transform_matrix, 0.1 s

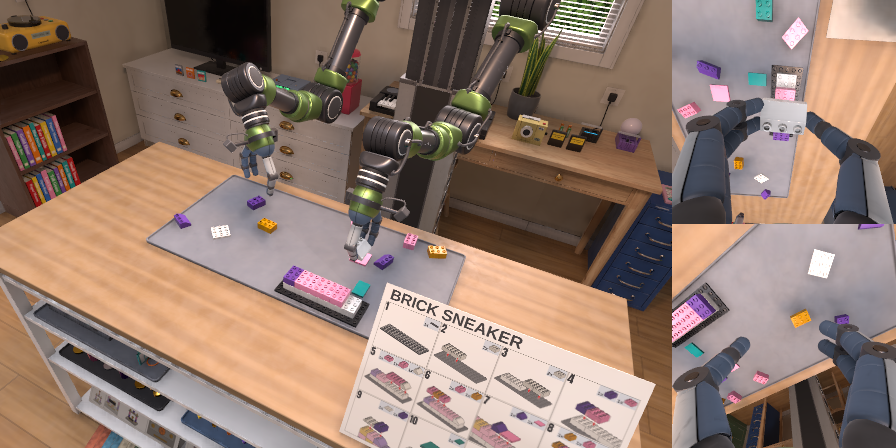R 608 -244 1069, -1 -2 -100, -45 -89 2, 76, tips 0 -47 145, 12 46 146, -12 46 146. L 711 74 1070, -3 0 -100, 100 -3 -3, 41, tips 0 29 144, 12 -29 147, -12 -30 146. Base. Camera 1371 286 1662, -73 -30 -61, -43 90 8
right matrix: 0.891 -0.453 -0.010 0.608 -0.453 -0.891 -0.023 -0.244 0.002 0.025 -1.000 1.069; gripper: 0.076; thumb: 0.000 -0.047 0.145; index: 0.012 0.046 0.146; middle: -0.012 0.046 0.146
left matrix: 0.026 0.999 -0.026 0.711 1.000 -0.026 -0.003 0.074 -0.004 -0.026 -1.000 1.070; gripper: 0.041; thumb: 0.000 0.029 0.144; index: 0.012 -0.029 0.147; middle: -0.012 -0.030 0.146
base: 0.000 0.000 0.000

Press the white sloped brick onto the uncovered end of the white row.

right matrix: 0.891 -0.454 -0.008 0.608 -0.454 -0.891 -0.023 -0.244 0.003 0.024 -1.000 1.044; gripper: 0.077; thumb: 0.000 -0.048 0.145; index: 0.012 0.047 0.146; middle: -0.012 0.047 0.146
left matrix: 0.026 0.999 -0.025 0.711 1.000 -0.026 -0.003 0.074 -0.004 -0.024 -1.000 1.045; gripper: 0.027; thumb: 0.000 0.005 0.137; index: 0.012 -0.007 0.141; middle: -0.012 -0.009 0.141
